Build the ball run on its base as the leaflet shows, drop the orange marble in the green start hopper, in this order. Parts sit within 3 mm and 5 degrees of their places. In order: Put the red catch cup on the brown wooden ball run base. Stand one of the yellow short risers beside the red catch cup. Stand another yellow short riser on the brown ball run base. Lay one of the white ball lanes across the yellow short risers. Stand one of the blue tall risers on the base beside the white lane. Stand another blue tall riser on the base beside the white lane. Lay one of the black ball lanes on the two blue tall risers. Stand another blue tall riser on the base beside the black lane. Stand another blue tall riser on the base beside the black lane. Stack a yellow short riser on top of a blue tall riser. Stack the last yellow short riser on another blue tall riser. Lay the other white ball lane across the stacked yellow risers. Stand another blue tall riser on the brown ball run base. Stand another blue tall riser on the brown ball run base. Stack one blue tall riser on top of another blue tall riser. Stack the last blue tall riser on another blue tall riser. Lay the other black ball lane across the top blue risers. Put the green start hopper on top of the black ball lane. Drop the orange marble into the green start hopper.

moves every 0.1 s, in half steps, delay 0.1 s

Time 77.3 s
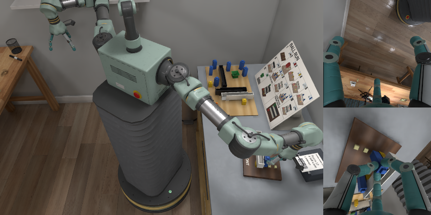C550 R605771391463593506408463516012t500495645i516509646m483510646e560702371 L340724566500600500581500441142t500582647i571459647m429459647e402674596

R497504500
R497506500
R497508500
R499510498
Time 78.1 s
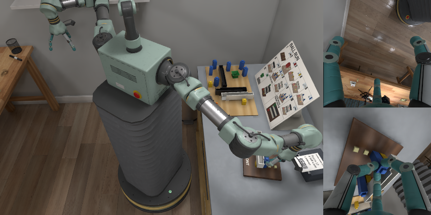C550 R605774391462592507409462516012t500495645i516509646m483510646e560703372 L340724566500600500581500442142t500582647i571459647m429459647e402674596

hold
hold
R497498500t500503499i490497496m509497496
Rt500500501i499500500m501500500
R499496498t500498500i501501500m499501500
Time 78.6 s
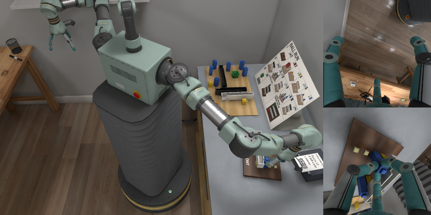C550 R605774391462592507409462516013t500495645i516509646m483510646e560703372 L340724566500600500581500442142t500582647i571459647m429459647e402674596

Rt500497500i502501500m498501500
Rt500496499i503502499m497502499
R497498500t500487501i507504500m493504500
Rt500484501i509505500m492505500
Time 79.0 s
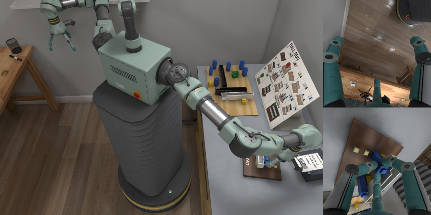C550 R605774391462592506409462516018t500492645i518510646m481511646e560703372 L340724566500600500581500442142t500582647i571459647m429459647e402674596

Rt500486501i505503501m495503501
Ri500500501m500500501
R499480498t500497500m503498500
R497456500
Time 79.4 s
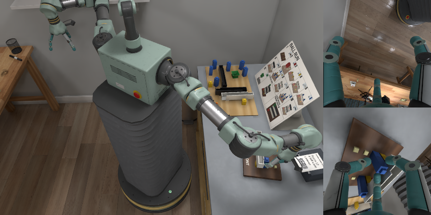C550 R605774391462592506409462516039t500476646i525514647m474515647e560703372 L340724566500600500581500442142t500582647i571459647m429459647e402674596

R497428512
R492410530500500497500t500499500e492468489
R485422565501498494500m501500500e495486494
R476454596500496493500e501508502
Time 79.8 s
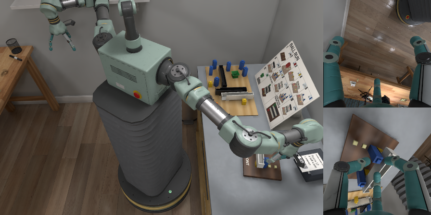C550 R605764393463593507409462516036t500475646i523513647m477513646e559699371 L340724566500600500581500442142t500582647i571459647m429459647e402674596

R473486619500496493500e511522512
R473500629500496493500e520530520
R472504632501498492500
R472506632501498492500
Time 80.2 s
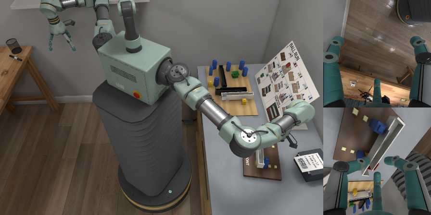C550 R601759411467594505407467514036t500474646i523513647m478513646e560701372 L340724566500600500581500442142t500582647i571459647m429459647e402674596

R471506630501496492500
R471504630500496490500
R471504630500496490500
R471504630500498490500e568454562
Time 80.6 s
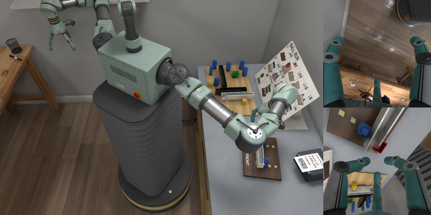C550 R596761435472596504405472512036t500474646i523513647m478513646e568704378 L340724566500600500581500442142t500582647i571459647m429459647e402674596

R473506629501498492500e575430576
R471506630503498490500e579416588
R471506630503496490500e577422605
R471506633501496492500e570440617 Le504502502
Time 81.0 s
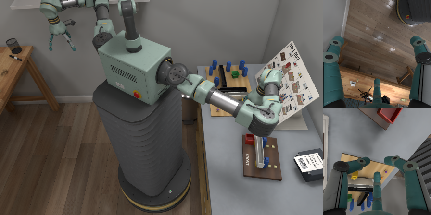C550 R592762457478598503403478511036t500474646i523513647m478513646e580693391 L340724566500600500581500442142t500582647i571459647m429459647e402674596

R471508633501496492500
R468508637501498492500
R468510640501496492500
R471506633501496492500
